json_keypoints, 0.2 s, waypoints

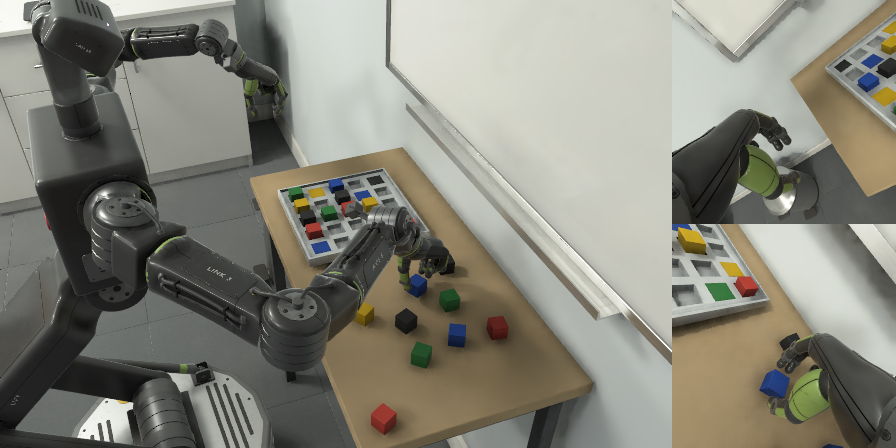R 544 -252 797, 0 -1 -100, 93 38 -1, 40, tips 15 19 124, 24 74 125, 7 74 125, -10 40 66, -21 39 59. L 442 339 912, 0 0 -100, -100 9 0, 37, tips 15 -21 124, 23 -73 125, 6 -73 125, -10 -41 66, -21 -39 59. Base. Camera 45 -1077 1669, 30 74 -61, 92 -40 -3
{"right": {"points": [544.1, -250.7, 917.3, 515.9, -262.9, 797.5, 571.5, -240.3, 797.1], "thumb": [14.8, 19.4, 124.3], "index": [23.7, 74.4, 125.5], "middle": [6.6, 74.4, 125.2], "ring": [-9.6, 40.3, 65.9], "little": [-21.4, 39.3, 59.5]}, "left": {"points": [441.7, 338.9, 1032.2, 413.3, 341.2, 912.2, 470.1, 335.9, 912.3], "thumb": [15.0, -20.7, 124.1], "index": [23.4, -72.8, 125.0], "middle": [6.2, -72.8, 125.4], "ring": [-9.8, -40.6, 66.1], "little": [-21.4, -39.3, 59.1]}, "base": [0.0, 0.0, 0.000]}

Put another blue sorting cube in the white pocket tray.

{"right": {"points": [543.8, -252.5, 911.3, 517.8, -262.8, 791.2, 570.2, -241.9, 791.3], "thumb": [14.8, 24.5, 124.3], "index": [23.7, 69.0, 125.5], "middle": [6.6, 69.0, 125.2], "ring": [-9.7, 40.1, 65.4], "little": [-20.8, 39.3, 58.8]}, "left": {"points": [442.1, 341.4, 1032.6, 413.8, 341.9, 912.7, 469.6, 336.7, 912.6], "thumb": [15.2, -20.5, 124.1], "index": [23.4, -72.5, 124.9], "middle": [6.1, -72.7, 125.4], "ring": [-9.8, -40.6, 66.2], "little": [-21.3, -39.5, 59.1]}, "base": [-0.3, -0.2, 0.000]}
